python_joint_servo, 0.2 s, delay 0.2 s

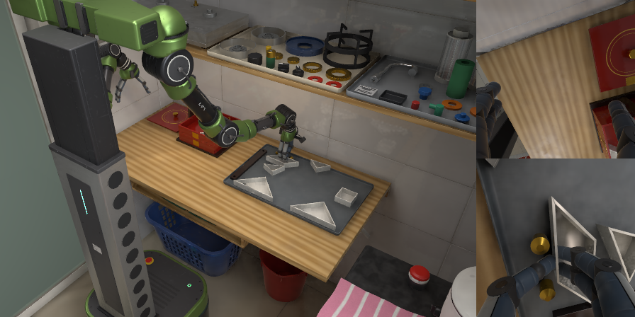R joints 14 25 60 8 -56 164, 629 -353 28, -17 1 -98, -98 2 17, 0, tips 0 -7 144, 12 7 146, -12 7 147. L joints 31 -5 134 32 -101 140, 402 344 237, 0 0 -100, 91 -41 0, 126, tips 0 75 145, 12 -74 147, -12 -74 147. Torso joints 708. Base. Camera -796 -1097 1183, 66 47 -59, 57 -82 -1
right.servo_j([0.251, 0.440, 1.052, 0.146, -0.982, 2.859])
right.gripper.move(0.000)
right.move_thumb(0.000, -0.007, 0.144)
right.move_index(0.012, 0.007, 0.146)
right.move_middle(-0.012, 0.007, 0.147)
left.servo_j([0.536, -0.080, 2.340, 0.563, -1.771, 2.441])
left.gripper.move(0.126)
left.move_thumb(0.000, 0.075, 0.145)
left.move_index(0.012, -0.074, 0.147)
left.move_middle(-0.012, -0.074, 0.147)
torso.move(0.708)
base.move(0.000, 0.000, 0.000)

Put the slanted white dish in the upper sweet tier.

right.servo_j([0.251, 0.423, 1.182, 0.136, -1.095, 2.878])
right.move_thumb(0.000, 0.017, 0.130)
right.move_index(0.012, -0.011, 0.136)
right.move_middle(-0.012, -0.013, 0.136)
